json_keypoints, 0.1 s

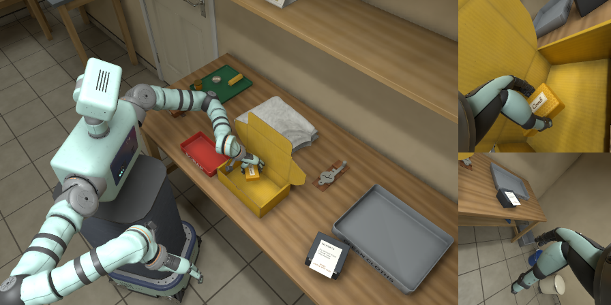R 446 -339 285, -1 0 -100, 100 0 -1, 81, tips 13 -10 103, 18 89 104, 3 90 105. L 523 191 75, 0 0 -100, -93 -37 0, 52, tips 13 -6 104, 17 -70 105, 3 -71 105. Base. Camera 702 -630 1269, -19 59 -78, 96 26 -4
{"right": {"points": [446.5, -339.6, 404.9, 395.5, -339.5, 285.2, 496.1, -339.4, 284.6], "thumb": [12.6, -10.3, 103.3], "index": [17.8, 89.0, 104.3], "middle": [3.4, 89.6, 105.3]}, "left": {"points": [523.2, 190.8, 195.2, 489.4, 177.9, 75.3, 555.9, 204.4, 75.1], "thumb": [13.1, -6.3, 104.4], "index": [17.4, -70.2, 105.3], "middle": [3.3, -70.8, 105.2]}, "base": [0.0, 0.0, 0.000]}

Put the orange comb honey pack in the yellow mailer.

{"right": {"points": [446.3, -339.6, 404.9, 395.4, -339.6, 285.1, 496.0, -339.5, 284.6]}, "left": {"points": [523.0, 190.7, 166.6, 496.4, 180.6, 46.7, 549.2, 201.6, 46.6], "thumb": [13.1, -18.4, 103.5], "index": [17.9, -61.7, 104.2], "middle": [3.4, -66.6, 104.5]}, "base": [-0.1, 0.2, 0.000]}
